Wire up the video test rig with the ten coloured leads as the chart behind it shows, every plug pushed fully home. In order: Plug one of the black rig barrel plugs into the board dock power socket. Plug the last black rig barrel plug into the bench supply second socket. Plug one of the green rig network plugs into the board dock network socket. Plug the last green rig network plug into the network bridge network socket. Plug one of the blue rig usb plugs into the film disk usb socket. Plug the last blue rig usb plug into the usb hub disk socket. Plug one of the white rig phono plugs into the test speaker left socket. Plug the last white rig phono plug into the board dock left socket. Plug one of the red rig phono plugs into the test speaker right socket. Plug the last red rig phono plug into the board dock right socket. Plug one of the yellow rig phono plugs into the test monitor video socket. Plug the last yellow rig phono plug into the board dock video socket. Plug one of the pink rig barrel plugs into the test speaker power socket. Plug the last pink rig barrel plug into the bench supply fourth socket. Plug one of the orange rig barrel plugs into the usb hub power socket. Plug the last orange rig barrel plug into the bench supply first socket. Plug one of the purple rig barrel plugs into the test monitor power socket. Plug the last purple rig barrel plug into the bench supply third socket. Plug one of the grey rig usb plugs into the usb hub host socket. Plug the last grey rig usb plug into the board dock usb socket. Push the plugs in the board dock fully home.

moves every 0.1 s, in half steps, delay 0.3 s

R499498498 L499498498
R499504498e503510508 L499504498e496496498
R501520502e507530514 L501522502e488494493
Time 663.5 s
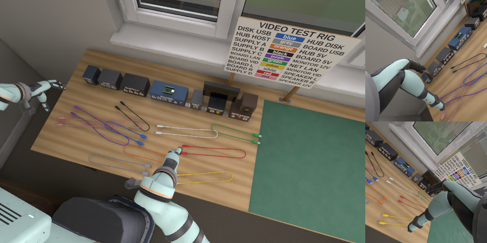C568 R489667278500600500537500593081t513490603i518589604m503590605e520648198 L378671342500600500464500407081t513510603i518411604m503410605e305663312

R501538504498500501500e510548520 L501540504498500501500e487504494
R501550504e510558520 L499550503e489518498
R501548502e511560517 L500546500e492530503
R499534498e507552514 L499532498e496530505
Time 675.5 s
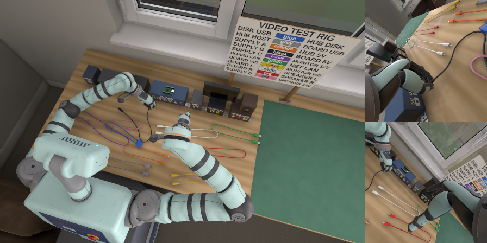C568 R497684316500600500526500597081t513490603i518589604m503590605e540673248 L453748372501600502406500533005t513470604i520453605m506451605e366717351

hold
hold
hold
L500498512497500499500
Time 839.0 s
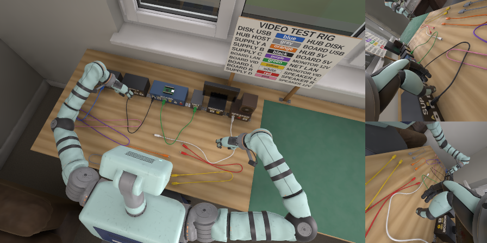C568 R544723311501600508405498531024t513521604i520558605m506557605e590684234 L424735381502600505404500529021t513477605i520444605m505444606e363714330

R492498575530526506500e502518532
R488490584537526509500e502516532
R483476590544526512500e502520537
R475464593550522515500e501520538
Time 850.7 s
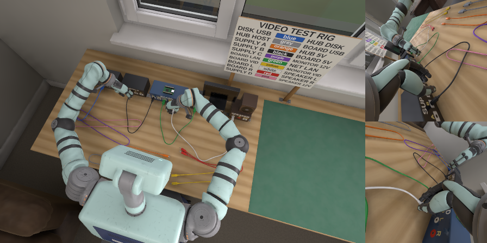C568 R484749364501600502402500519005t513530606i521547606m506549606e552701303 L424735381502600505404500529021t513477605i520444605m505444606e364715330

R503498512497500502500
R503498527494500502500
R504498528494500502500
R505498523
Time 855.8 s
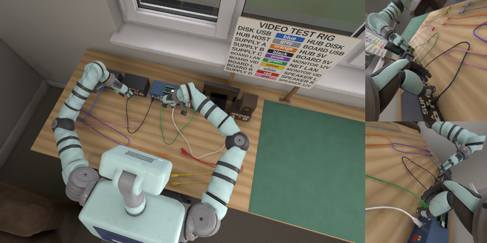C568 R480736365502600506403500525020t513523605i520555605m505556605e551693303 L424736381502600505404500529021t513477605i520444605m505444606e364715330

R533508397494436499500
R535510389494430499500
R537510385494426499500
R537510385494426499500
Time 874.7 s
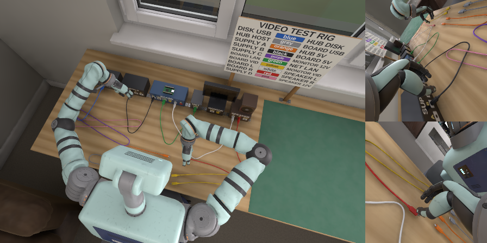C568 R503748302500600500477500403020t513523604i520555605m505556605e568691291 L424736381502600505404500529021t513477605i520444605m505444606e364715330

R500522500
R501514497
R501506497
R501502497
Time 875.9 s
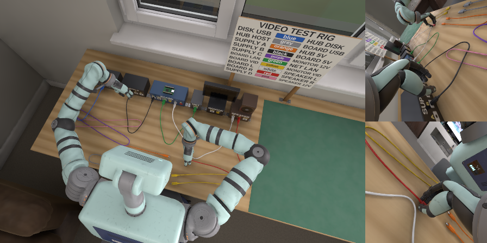C568 R504755303500600500478500402009t514530603i519551604m505553604e568695292 L424736381502600505404500529021t513477605i520444605m505444606e364715330

Rt499497501i500501501m500499500
Rt500502501i500497501m500496501
Rt500504500i500495500
Rt500505500i500494500m500495500
Rt500506500i500493500m500494500
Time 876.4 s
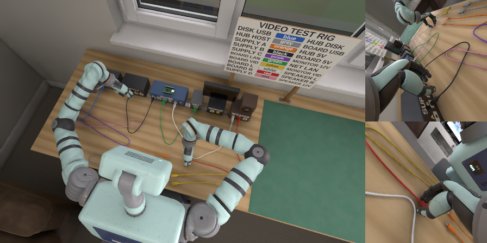C568 R504755303500600500478500402019t513524604i520555605m505556605e568695292 L424735381502600505404500529021t513477605i520444605m505444606e364715330

Rt500505500i500493499m500494499
Rt500503500i500491499m500497500
Rt500500499i499491498m500500499
Rt500503499i499497499m500498499
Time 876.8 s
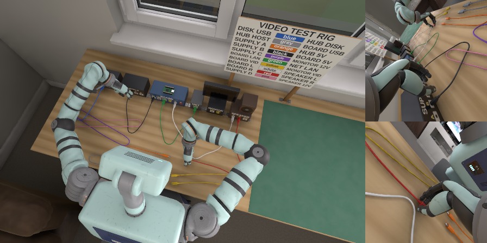C568 R504755303500600499478499402010t513528605i521552607m505549606e568695292 L424735381502600505404500529021t513477605i520444605m505444606e364715330

Rt501510497i498496498m500494498
Rt502518494i498493497m500491496
Rt502522492i498490496m499490495
R501500497t502521492
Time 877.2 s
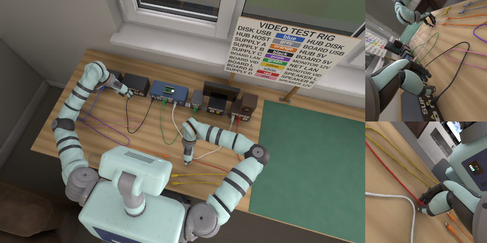C568 R504755303500600499478499402008t513528605i521548606m505549606e568695292 L424736381502600505404500529021t513477605i520444605m505444606e364715330

R501484497t502520492
R501464502500504500500
R496446519500518500500m500490495
R489440541501534502500
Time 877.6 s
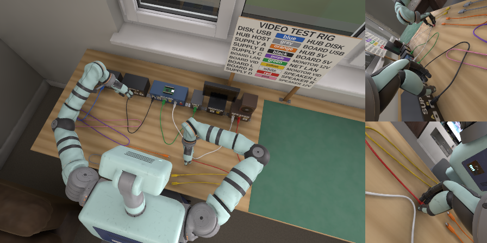C568 R504755303500600500478500402005t513530605i521547605m505548605e568694292 L424736381502600505404500529021t513477605i520444605m505444606e364715330

R484448560501550502500
R482458574500562500500e493494507
R480466580500566500500
R479472581503566501500
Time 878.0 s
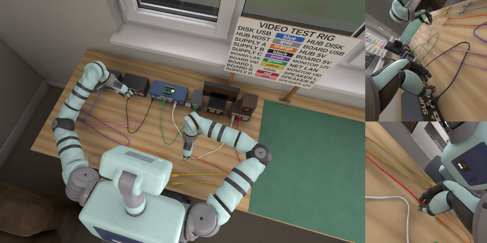C568 R502743310499600500460500408005t513530604i521547605m505548605e568690291 L424735381502600505404500529021t513477605i520444605m505444606e364715330

R478482579504566502500
R480492580504566502500
R480504580503566501500
R479512581503566501500
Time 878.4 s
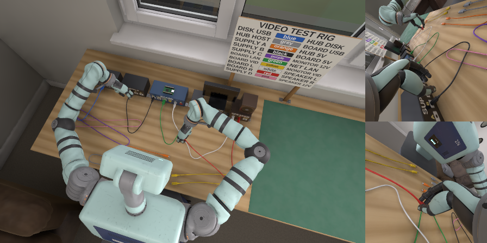C568 R497737328500600500421500439005t513530604i521547605m505548606e565691293 L424736381502600505404500529021t513477605i520444605m505444606e364715330

R479518578503564501500
R482524574503562501500
R488530563504550499500
R493532552506534501500
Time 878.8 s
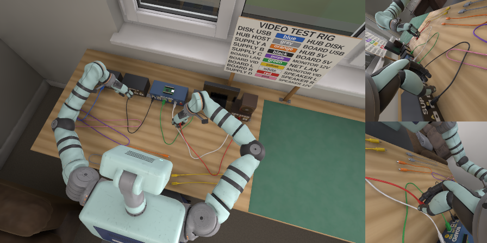C568 R493738346500600501401500484005t513530604i521547605m505548606e562694297 L424736381502600505404500529021t513477605i520444605m505444606e364715330

R498534537503520501500
R503532522503508501500
R504518509
R503504501
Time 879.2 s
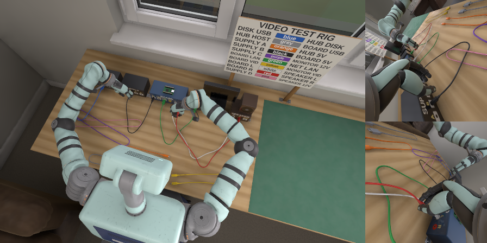C568 R490745360500600502401500517005t513530604i521547605m505548606e557698300 L424735381502600505404500529021t513477605i520444605m505444606e364715330

R501498497502500499500
hold
hold
hold
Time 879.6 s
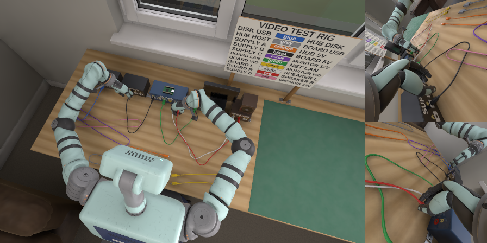C568 R490749362500600502402500519005t513530604i521547605m505548606e557700301 L424735381502600505404500529021t513477605i520444605m505444606e364715330

hold
R505498511498496501500
R508498523494494502500
R508498523494494502500
R509498521
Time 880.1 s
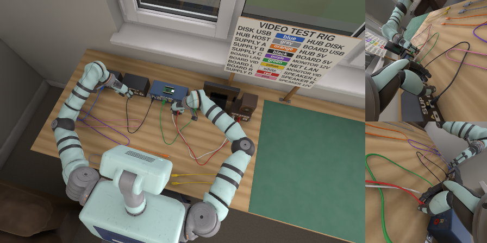C568 R490749363501600502402500519005t513530604i521547605m505548606e556700301 L424736381502600505404500529021t513477605i520444605m505444606e364715330

R505498516
R505496511500500500500
R508496509
R509498511
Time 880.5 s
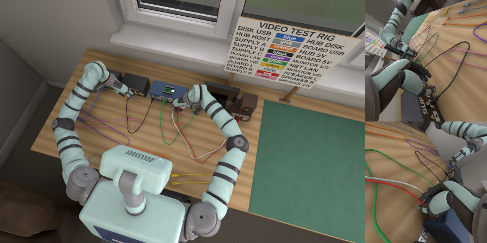C568 R492749368500600499401500515005t513530604i521547605m505548606e550701304 L424736381502600505404500529021t513477605i520444605m505444606e364715330

R508498512
R508498512
R510498508
R512498507
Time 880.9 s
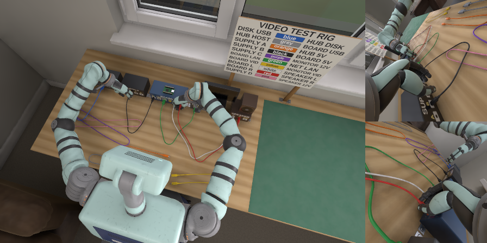C568 R493749371499600498401500515005t514530604i521548606m505548606e548701305 L424735380502600505404500529021t513477605i520444605m505444606e364715330

R509496506
R504494507
R502498506
R500502507
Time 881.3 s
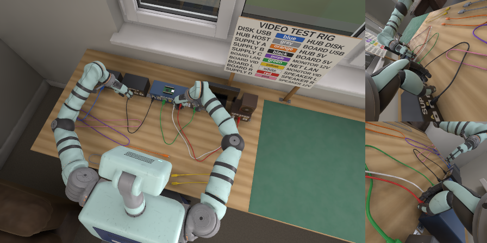C568 R493749371499600498401500514005t515532604i522549606m505549606e547701306 L423735380502600506404500529021t513477605i520444605m505444606e364715330

R503504508
R506506506
R509504506
R509500506
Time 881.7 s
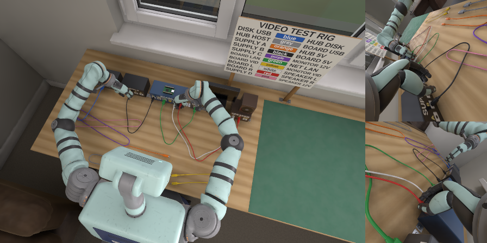C568 R493749372499600499401499515005t515532604i522549606m505549606e546701306 L424735380502600506404500529021t513477605i520444605m505444606e364715330

R506500501
R502500496
R501500494
hold
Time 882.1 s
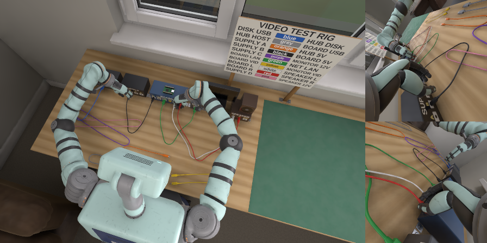C568 R493749372499600499401500515005t515532604i522549606m505549606e546701306 L423735380502600506404500529021t513477605i520444605m505444606e364715331

hold
hold
Rt500512495i497493497m500493496
Rt499500499i499501499m500501498
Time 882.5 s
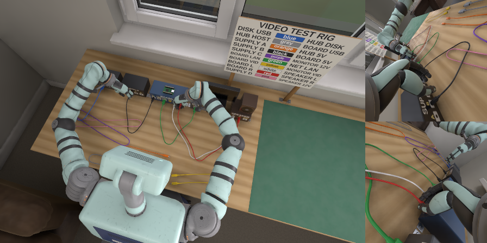C568 R493749372499600499401500515005t515532604i522549606m505549606e548701305 L424736381502600505404500529021t513477605i520444605m505444606e364715331

Rt498493500i499506499m500506499
Rt498492501i499507500m500507500
Rt498491501i500507500
Rt499496500i500503500m500506501
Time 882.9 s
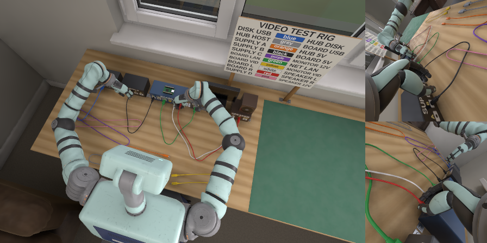C568 R493749372500600499401500515007t514530604i521550606m505550605e548701305 L424735381502600505404500529021t513477605i520444605m505444606e364715330

hold
R499494496m500505501
R498480494i500499500m501505501
R493462490502502499500
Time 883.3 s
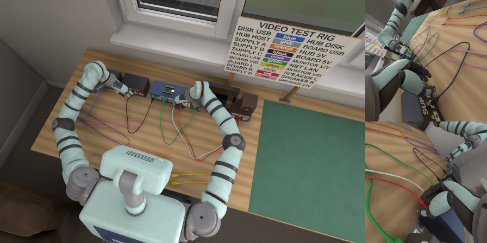C568 R493749372499600499401500515020t513522605i520556605m505554604e548701305 L424735381502600505404500529021t513477605i520444605m505444606e364715330

R485450477506508498500m500499500
R475448466509514499500
R474456464509514499500m500497500
R479468471506510498500m500498500
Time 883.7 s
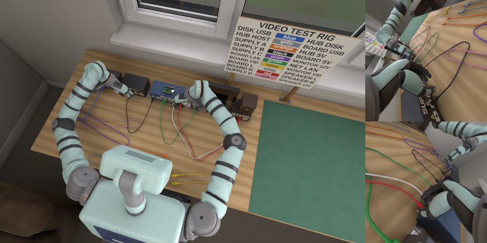C568 R492744370500600500401500517022t512523604i520556605m506559605e551697304 L424736381502600505404500529021t513477605i520444605m505444606e364715330

R487484484
R497494495500502500500
R501496497
hold
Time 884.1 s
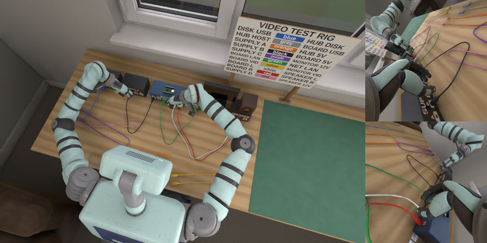C568 R487736364502600506403500525020t512523604i520555605m506556605e555692301 L424735381502600505404500529021t513477605i520444605m505444606e364715330

hold
hold
hold
R510512508503496501500t500501500m500499500
R518528517503494501500t501506499i499497499m500497499
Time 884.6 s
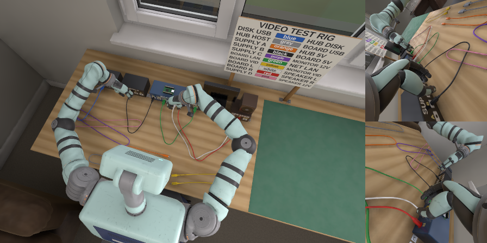C568 R487736364502600506403500526020t512523604i520555605m506556605e555692301 L424735381502600505404500529021t513477605i520444605m505444606e364715330

R524536522502494499500t500501500i500499500m500499500
R524538522503494498500t501506499i499497500m500497499
R517532515502494499500t500498501i500501501m500501501
R510526505m500501500
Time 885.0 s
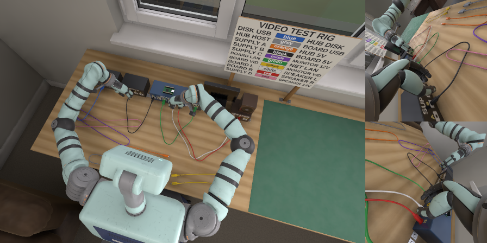C568 R490741368502600507403500522015t513526604i520554605m506554605e554696302 L424736381502600505404500529021t513477605i520444605m505444606e364715330

R506522501
R502518499503500501500
R501510497
hold
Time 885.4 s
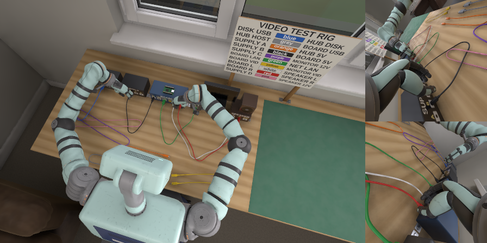C568 R493748371502600507402500520017t513525605i520554606m506554605e553700303 L424735381502600505404500529021t513477605i520444605m505444606e364715330

Rm500501501
hold
Rt500503500i500496500m500499501
Rt500506500i500494500m500496501
Ri500494500
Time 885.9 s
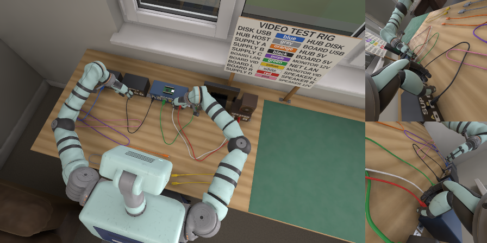C568 R493750371501600508402499520017t513524605i520555606m506553605e553701303 L424736381502600505404500529021t513477605i520444605m505444606e364715330

Rt500505500i500493500m500495500
Rt500501500i500493500m500499500
R501498497i500493499
Rt501509497i499496498m500496498
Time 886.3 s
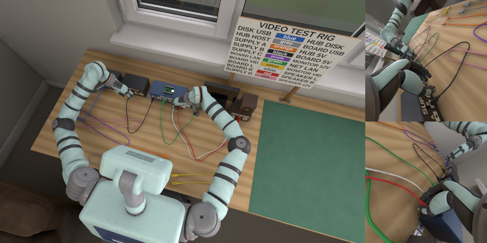C568 R493750371501600508402500520008t513528605i520548606m506550606e553701303 L424736381502600505404500529021t513477605i520444605m505444606e364715330

Rt502517494i498495497m499493497
Rt502523491i497490495m499489495
hold
R503496498
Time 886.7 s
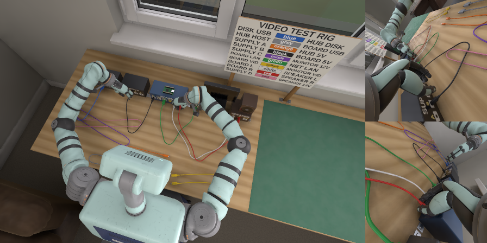C568 R493750371501600508402500520006t513529605i520546606m506548605e553701303 L424736381502600505404500529021t513477605i520444605m505444606e364715330

hold
R503496498
R504496502
R506496506
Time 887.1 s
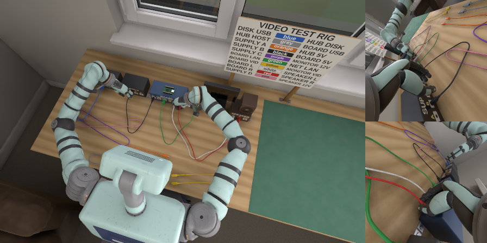C568 R493750371502600508402500520004t513530604i520546606m505548605e553701303 L424736381502600505404500529021t513477605i520444605m505444606e364715330

R508496505
R508496505
R506496506
R503494505
